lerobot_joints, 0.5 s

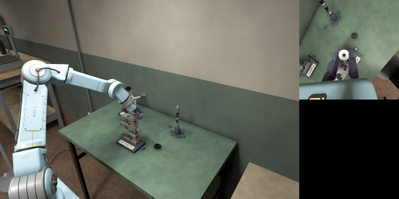R joints -56 45 -67 108 -141 -33 37, 604 23 213, 41 -40 -82, -72 -70 -2, 24. Torso joints 492. Base. Camera -26 -592 767, 67 58 -47, 63 -77 -5
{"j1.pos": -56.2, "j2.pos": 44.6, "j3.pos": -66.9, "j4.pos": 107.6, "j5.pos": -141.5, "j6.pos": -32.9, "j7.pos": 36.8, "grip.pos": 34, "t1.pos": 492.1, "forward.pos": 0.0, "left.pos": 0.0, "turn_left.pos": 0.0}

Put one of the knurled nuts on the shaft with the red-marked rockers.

{"j1.pos": -66.7, "j2.pos": 46.2, "j3.pos": -73.1, "j4.pos": 109.6, "j5.pos": -139.9, "j6.pos": -37.2, "j7.pos": 41.6, "grip.pos": 0, "t1.pos": 492.9, "forward.pos": 0.1, "left.pos": 0.0, "turn_left.pos": 0.0}
